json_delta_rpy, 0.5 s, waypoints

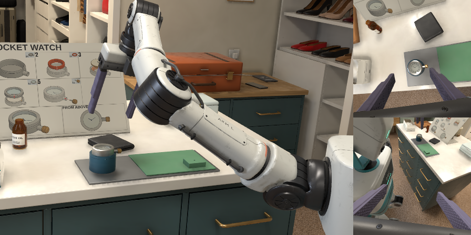R 275 -154 290, -1 75 -66, 100 0 -3, 128. L 284 657 172, 17 30 -94, 51 -84 -18, 89. Base. Camera -938 374 527, 96 9 -28, 12 -99 7

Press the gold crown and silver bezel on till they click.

{"done": true}
